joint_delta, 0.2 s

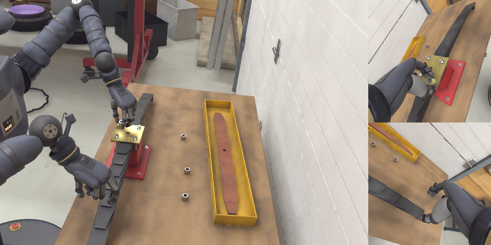R joints 96 70 -73 121 -105 85 -129, 492 -288 200, 0 0 -100, 100 0 0, 61, tips 15 9 125, 24 85 126, 6 85 126, -10 40 66, -22 39 60. L joints 144 49 -139 129 91 -36 38, 450 148 147, 0 1 -100, -80 60 0, 27, tips 15 -26 125, 24 -68 125, 6 -67 126, -10 -41 66, -21 -39 59. Torso joints 595. Base. Camera 731 -982 892, -4 85 -53, 99 10 8

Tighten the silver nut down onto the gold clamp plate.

Rt500500500i500499500m500500500l501500499 L458489572533364370792501t500500500i499500500m500500500r500500500l499500500 B500500500
